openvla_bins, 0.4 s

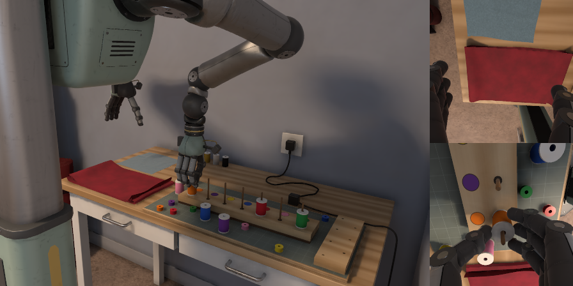R -69 115 1078, -5 97 25, -51 19 -84, 24, tips 0 -20 145, 23 16 146, 0 22 147, -23 15 146. L -336 -91 1298, -3 96 28, 85 17 -50, 126, tips 0 76 145, 23 -74 147, 0 -74 147, -23 -74 147. Base. Camera 501, 3 -96 -28

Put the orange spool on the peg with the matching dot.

128 124 127 128 128 128 55 128 124 129 128 130 128 128 134 130 128 129 128 128 128 128 128 128 128 255 128 128 128 128 128 128 128 128 128 128 128 128 128 128 128
